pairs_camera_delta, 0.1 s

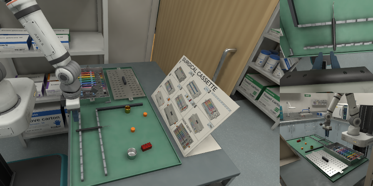R -276 101 756, -10 79 61, 29 61 -74, 21. Base. Camera 640, 10 -79 -60

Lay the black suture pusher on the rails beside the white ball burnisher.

position x=+1 y=+25 z=-16 rotation rx=-0.5 ry=-0.1 rz=+0.0
